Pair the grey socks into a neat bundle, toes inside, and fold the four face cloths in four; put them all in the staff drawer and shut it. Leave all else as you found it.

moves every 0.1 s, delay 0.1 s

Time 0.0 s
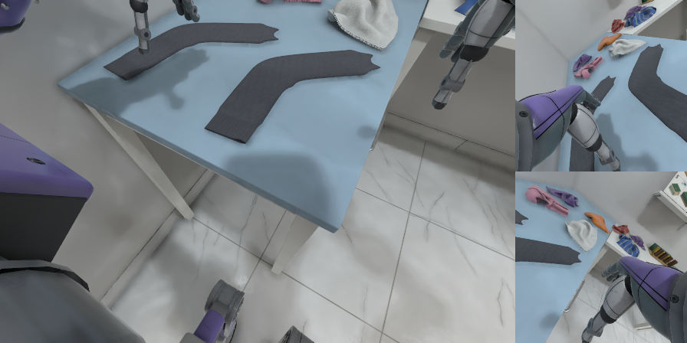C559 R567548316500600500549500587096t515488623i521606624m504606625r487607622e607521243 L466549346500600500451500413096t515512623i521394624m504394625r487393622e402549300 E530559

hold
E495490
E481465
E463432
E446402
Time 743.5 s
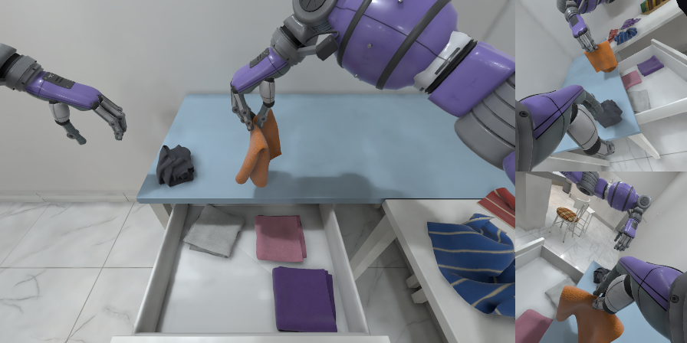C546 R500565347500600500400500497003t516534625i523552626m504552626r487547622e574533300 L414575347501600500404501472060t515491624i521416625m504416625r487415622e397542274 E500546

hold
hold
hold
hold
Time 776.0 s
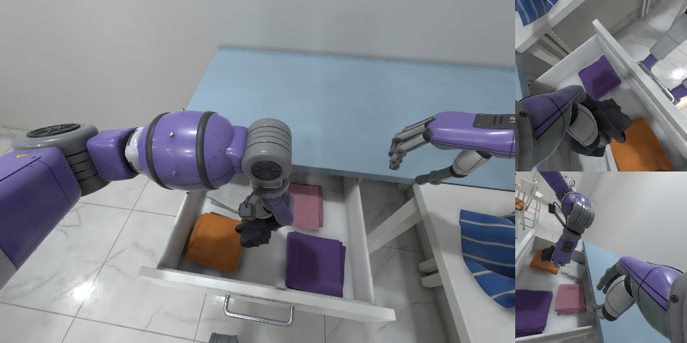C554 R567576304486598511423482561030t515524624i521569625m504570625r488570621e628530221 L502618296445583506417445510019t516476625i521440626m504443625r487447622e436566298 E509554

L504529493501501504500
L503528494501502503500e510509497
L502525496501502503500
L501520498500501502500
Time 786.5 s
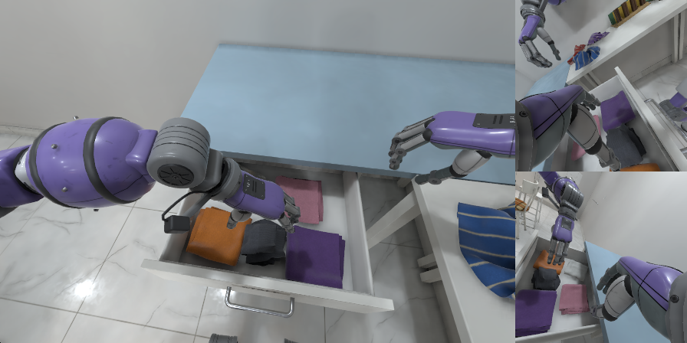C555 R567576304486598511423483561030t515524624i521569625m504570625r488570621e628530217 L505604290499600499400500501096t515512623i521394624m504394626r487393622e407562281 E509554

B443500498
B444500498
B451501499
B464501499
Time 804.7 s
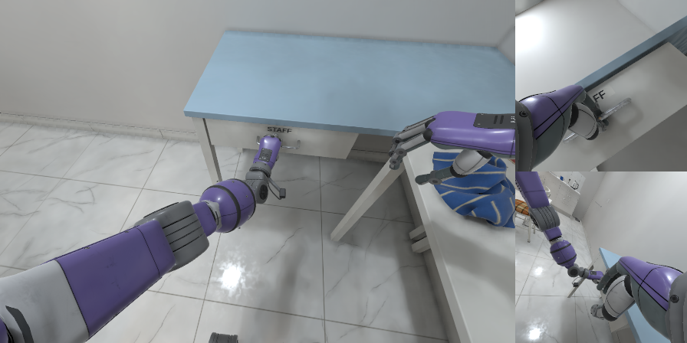C554 R567575304486598511423482561030t515524624i521569625m504570625r488570621e629530221 L519641379525557578483582445000t514454622i522450625m505452623r489456620e470589281 E509554

L501499507
L500501501m500504498
L500500501
hold
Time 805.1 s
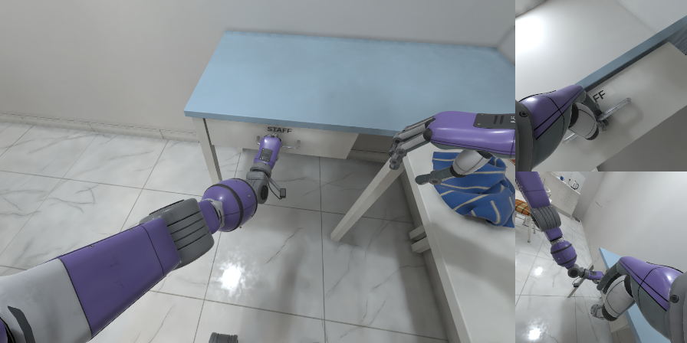C554 R567575304486598511423482561030t515524624i521569625m504570625r488570621e629530221 L519641378525557578483582446000t514453622i522449625m505452623r489456620e469589280 E509554

hold
hold
hold
L500498501t504477488i497515492r500499500
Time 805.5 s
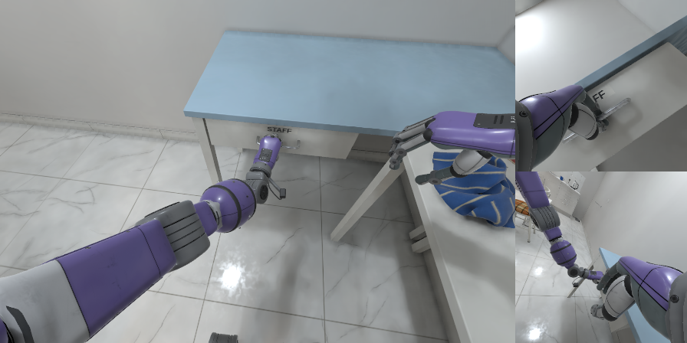C554 R567575304486598511423482561030t515524624i521569625m504570625r488570621e629530221 L519641379525557578483582445000t514454622i522450625m505453623r489456620e469589280 E509554

Lt503489495i499505496m500496500r499491502
L500497500t501512501i498488500m499487501r498478503
Lt500524503i498478502m499473504r499476502
L500497500t500528503m500475503r499479502
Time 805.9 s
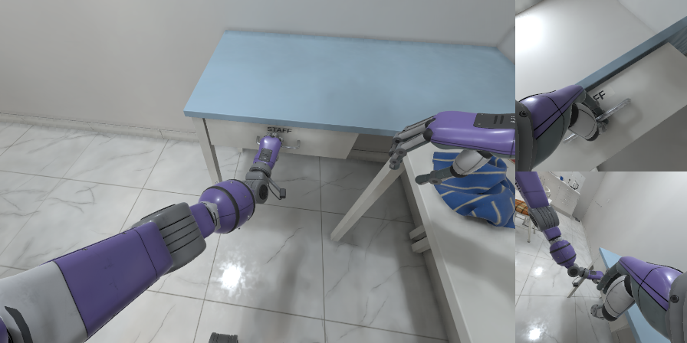C554 R567575304486598511423482561030t515524624i521569625m504570625r488570621e629530221 L519641378525558578483582445004t516462623i522440625m504446622r488443620e467591279 E509554

L499497502i500486501m500476503r500483501
L499496504t500508500i499488500m500478502r500486500
Li499489500m500478503r500486500
L500495505i498489500m499478503r500483501
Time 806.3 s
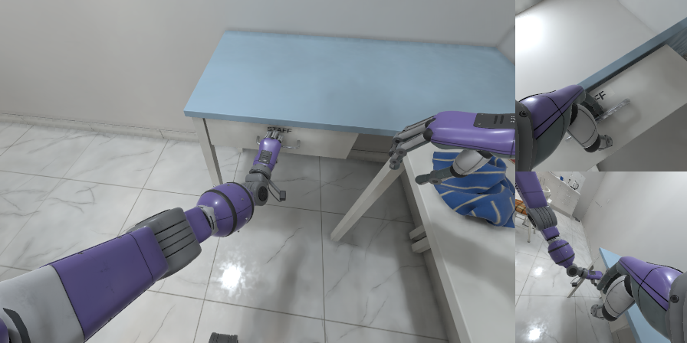C554 R567575304486598511423482561030t515524624i521569625m504570625r488570621e629530221 L519641376525558578483582445035t515481624i521429625m505434622r488431619e465592278 E509554

L500494505m499478503r500484501
L500494506i499492500m499479503
L499495506i500494501m499481503r499488501
L499495506
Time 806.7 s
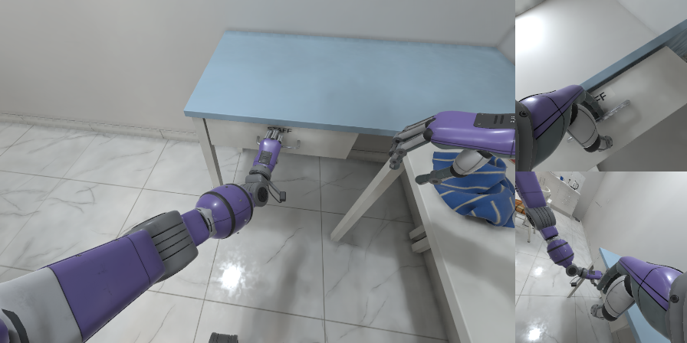C554 R567575304486598511423482561030t515524624i521569625m504570625r488570621e629530221 L519641375525558578483582445042t515481624i520423625m505426624r488424619e463593277 E509554

L499495506m498483503r499491502
Li501497501r499492502
L499495506i501498500m498484503r499492503
Li501499500m499484503
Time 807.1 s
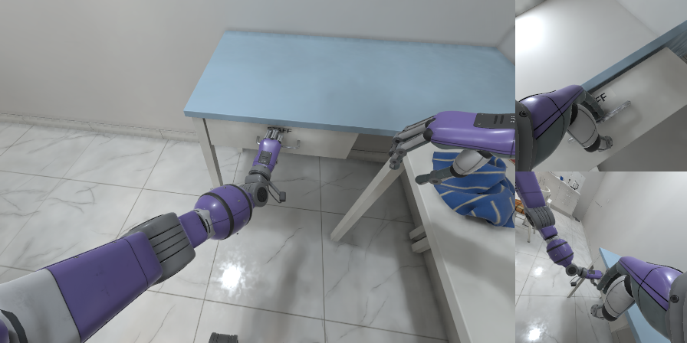C554 R567575304486598511423482561030t515524624i521569625m504570625r488570621e629530221 L519640375525558578483582445043t515481624i521422626m504425624r488423621e462594276 E509554

Li501500500r498492502
Li500501500m499485503r498492502
Li500503500
Lt500504500i500499500m500480503r498487501
L498496504t500509500i500493500m500473501r499483500
L497492501t500509500m500471500r499481500
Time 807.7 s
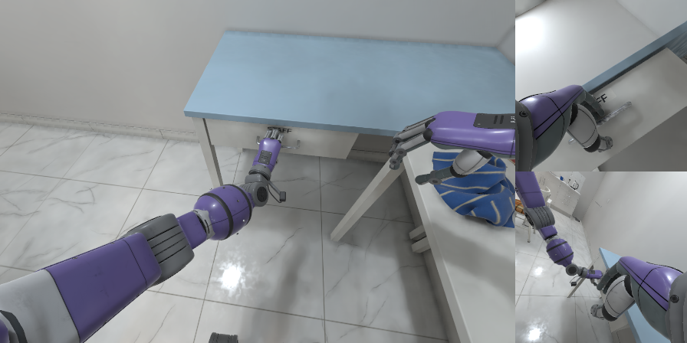C554 R567575304486598511423482561030t515524624i521569625m504570625r488570621e629530221 L519640375525558578483582445048t515485624i521421626m504422626r487421622e461594275 E509554

L495488498m500472499r499480499
L494485494m500476499r499484499
L493484490
L492485486m499490499r500499500
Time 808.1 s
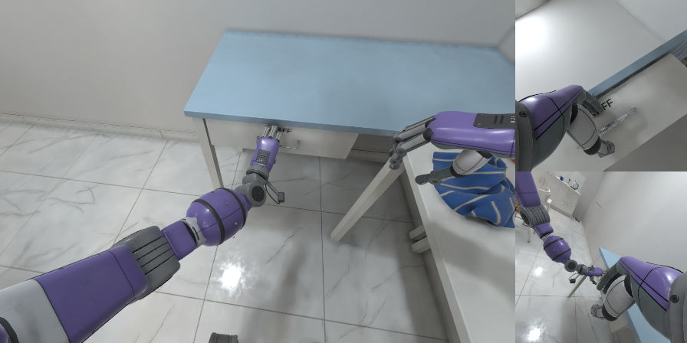C554 R567575304486598511423482561030t515524624i521569625m504570625r488570621e629530221 L517635370525558577483581444066t515491624i521416625m504404626r486402621e454598269 E509554

L491484483m499494499r501510501
L491487480499501501500m499500500r501512500
L491489479498501501500m500511500r501510500
L492489479498501501500m500516500
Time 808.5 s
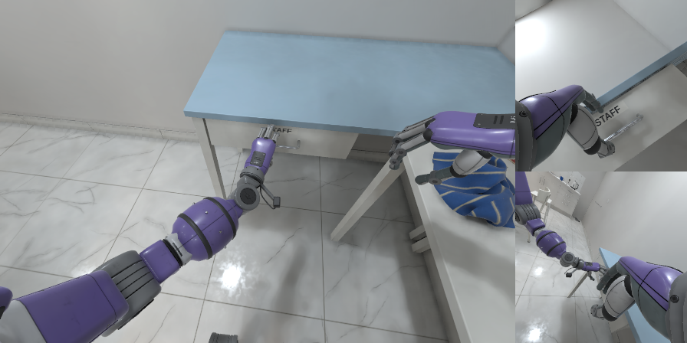C554 R567575304486598511423482561030t515524624i521569625m504570625r488570621e629530221 L513628362525559576482580444067t515491624i521416625m503402626r487413621e447602259 E509554

L491490479m501514500
L491489479499501500500
L491490478498501500500m500503500
L492491478498501501500
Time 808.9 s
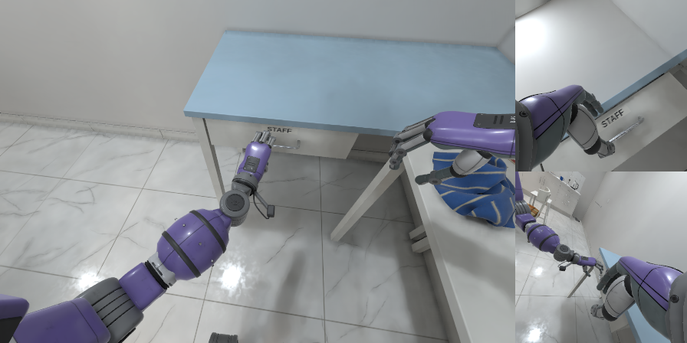C554 R567575304486598511423482561030t515524624i521569625m504570625r488570621e629530221 L509624353526562574480579442060t515491624i521416625m504415626r488415622e441604249 E509554

L492492478499501501500
L491493478499501501500
L492494480498501500500
L494495482498501500500
